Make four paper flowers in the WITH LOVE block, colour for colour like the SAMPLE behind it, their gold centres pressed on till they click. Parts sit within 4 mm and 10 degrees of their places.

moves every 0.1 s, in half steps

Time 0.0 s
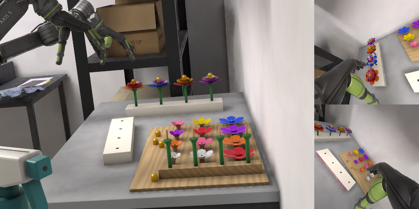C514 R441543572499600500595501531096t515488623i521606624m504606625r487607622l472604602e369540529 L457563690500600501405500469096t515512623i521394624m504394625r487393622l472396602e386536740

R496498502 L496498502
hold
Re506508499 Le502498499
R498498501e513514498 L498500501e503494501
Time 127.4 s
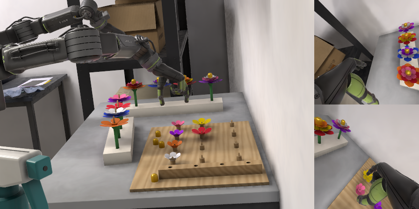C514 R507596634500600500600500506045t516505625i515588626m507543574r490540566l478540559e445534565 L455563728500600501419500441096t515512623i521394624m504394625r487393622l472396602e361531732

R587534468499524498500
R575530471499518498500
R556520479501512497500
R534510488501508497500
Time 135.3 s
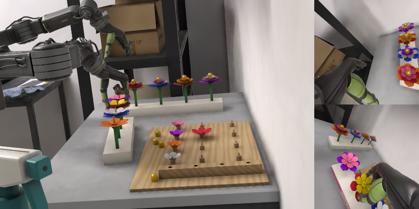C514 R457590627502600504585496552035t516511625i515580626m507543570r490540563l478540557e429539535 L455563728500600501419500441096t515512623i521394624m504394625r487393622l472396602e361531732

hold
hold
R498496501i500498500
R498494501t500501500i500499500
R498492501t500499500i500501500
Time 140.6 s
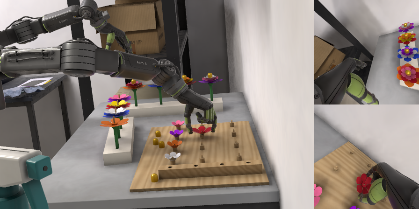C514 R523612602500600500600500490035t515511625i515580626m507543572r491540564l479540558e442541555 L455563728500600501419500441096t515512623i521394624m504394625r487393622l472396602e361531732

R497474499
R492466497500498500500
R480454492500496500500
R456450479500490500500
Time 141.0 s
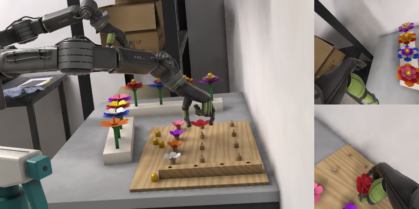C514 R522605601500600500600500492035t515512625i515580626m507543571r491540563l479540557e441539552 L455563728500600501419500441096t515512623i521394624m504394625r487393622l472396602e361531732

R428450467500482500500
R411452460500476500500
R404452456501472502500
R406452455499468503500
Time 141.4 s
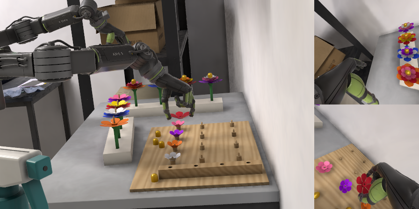C514 R505595592501600500600499508035t515512625i515580626m507543571r491540563l479540557e427540533 L455562728500600501419500441096t515512623i521394624m504394625r487393622l472396602e361531732

R407454457499466503500
R405456458501464502500e417538441
R403458457501464502500e415546446
R402462455499466503500e415546455
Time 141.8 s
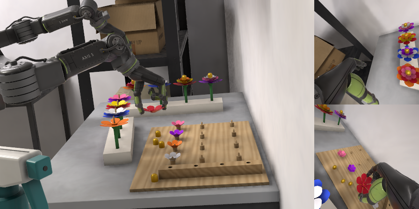C514 R485586583501600500594499534035t515512625i515580626m507543571r491540563l479540557e409549519 L455563728500600500419500441096t515512623i521394624m504394625r487393622l472396602e361531732

R403466453499470503500e415546464
R413472461501474502500e425542475
R432480471501482502500
R455488482499490503500
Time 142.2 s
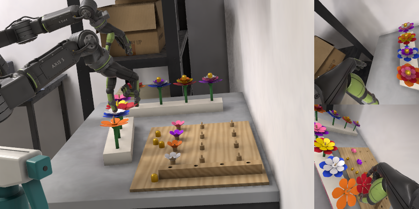C514 R467580574501600501586499550035t515512625i515580626m507543571r491540563l479540557e393557513 L455562728500600501419500441096t515512623i521394624m504394625r487393622l472396602e361531732

R480494492
hold
hold
hold
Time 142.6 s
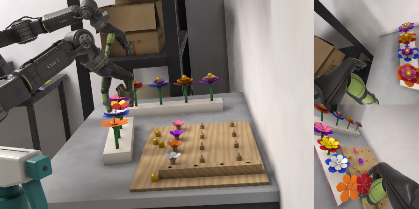C514 R465580573500600500586500552035t515512625i515580626m507543571r491540563l479540557e391558513 L455563728500600501419500441096t515512623i521394624m504394625r487393622l472396602e361531732

R479502513502500499500
R464508522504500498500
R464514522504500498500
R474516515504500500500
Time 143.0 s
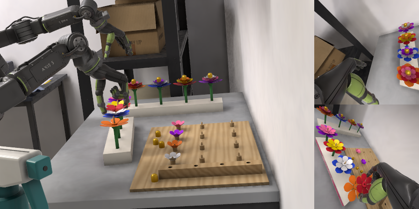C514 R460582576501600502586498552035t515512625i515580626m507543571r491540563l479540557e388559512 L455563728500600501419500441096t515512623i521394624m504394625r487393622l472396602e361531732

R486516507
R496514502e494510501
R498514501
R498514501
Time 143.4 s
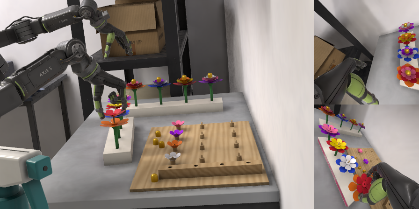C514 R458585577500600503586498552035t515512625i515580626m507543571r491540563l479540557e386560512 L455562728500600501419500441096t515512623i521394624m504394625r487393622l472396602e361531732

R496518500
R496518500
R496510500
R498502501
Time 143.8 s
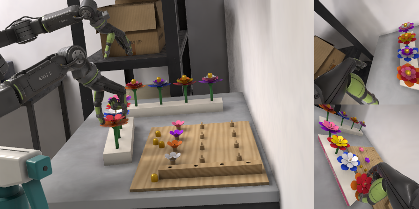C514 R458589577500600503586498552035t515512625i515580626m507543571r491540563l479540557e384561512 L455563728500600501419500441096t515512623i521394624m504394625r487393622l472396602e361531732

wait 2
Rt500502500
R497496499t500501500i500499500
Rt500499500i500501500
R498496501t500497500i500503500
Rt500495500i500505500
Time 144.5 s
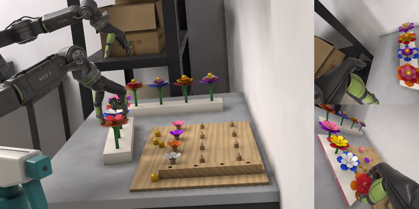C514 R458589577500600503586498552037t515510625i515581626m507543571r491540563l479540557e385560512 L455563728500600501419500441096t515512623i521394624m504394625r487393622l472396602e361531732

Rt500494500i500507500m500500502r500500501l500500501
Rt500497500r500500502l500500502
Rm500500503
R496496500r500500502
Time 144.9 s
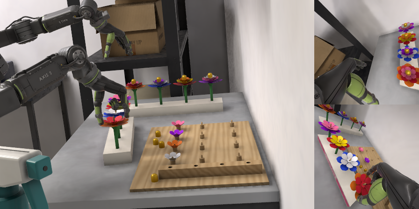C514 R458589577500600503586498552045t515506625i515588626m507543573r491540565l479540559e385560512 L455563728500600501419500441096t515512623i521394624m504394625r487393622l472396602e361531732

R496494500
R498490501l500499501
R498484501
R497476499
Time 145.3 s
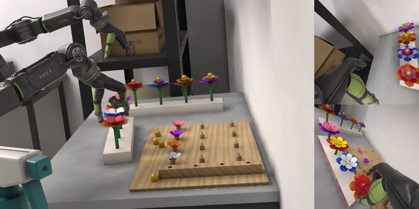C514 R458587577500600503586498552045t515506625i515588626m507543574r491540566l479539560e385560512 L455563728500600501419500441096t515512623i521394624m504394625r487393622l472396602e361531732

R501466497
R512464492500504500500e520498504
R537478475498516501500e524496504
R560496459498526501500e527490504
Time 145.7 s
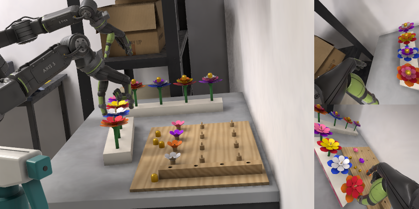C514 R464582573500600503589499545045t515506625i515588626m507543574r491540566l478539560e389559512 L455563728500600501419500441096t515512623i521394624m504394625r487393622l472396602e361531732

R565510456498530501500e524486504
R563518460497532499500e521484503
R559530462497534499500e522488504
R557540462497534499500
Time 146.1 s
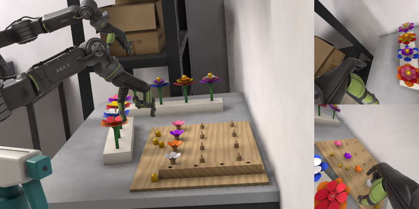C514 R479587564500600502598500522045t515506625i515588626m507543574r491540566l478539560e394556513 L455563728500600501419500441096t515512623i521394624m504394625r487393622l472396602e361531732

R558546460497534499500
R558548460499532498500
R560550459499530498500
R558548460497528499500
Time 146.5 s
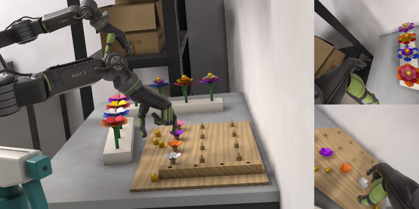C514 R492598556500600501600500498045t515506625i515588626m507543574r491540566l478539560e401552515 L455563728500600501419500441096t515512623i521394624m504394625r487393622l472396602e361531732

R547538468497522499500
R531526478499514498500
R514512488
hold
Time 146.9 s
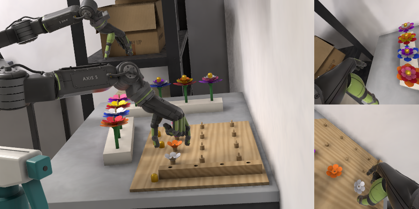C514 R499604551500600500599500490045t515506625i515588626m507543574r491540566l478539560e406550517 L455563728500600501419500441096t515512623i521394624m504394625r487393622l472396602e361531732

hold
hold
R496512502t500503500i500496500
R496528502500498500500
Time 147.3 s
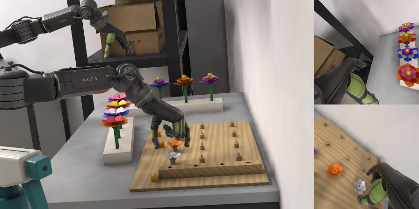C514 R499606552500600500599500490043t515507625i515586626m507543574r491540566l478539560e406550517 L455563728500600501419500441096t515512623i521394624m504394625r487393622l472396602e361531732

R496532500t500503500i500496500e501508502
R496528500t500503500i500496500e504508503
R496520502t500503500i500496500e503496501
R496514500t500503500e503496501
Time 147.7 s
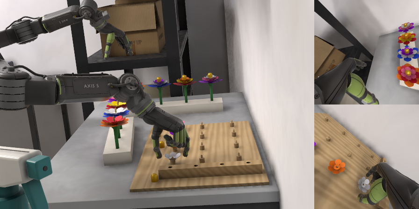C514 R498612552500600500600500491037t515510625i515581626m507543574r491540566l478539560e407550518 L455563728500600501419500441096t515512623i521394624m504394625r487393622l472396602e361531732

R498504501t500503500
Rt501505500i501494500m500500499l500500499
Rt500502500i500500499m500501500l501500500
Ri500501500
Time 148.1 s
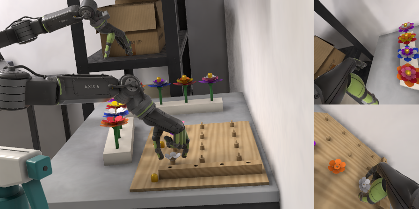C514 R498613552500600500600500491032t515514625i515578625m507544574r491540566l479539559e407550518 L455563728500600501419500441096t515512623i521394624m504394625r487393622l472396602e361531732

Rt500504500i500495500
Ri500495500
R496498500t500505500i500495500
Rt500505500i500495500
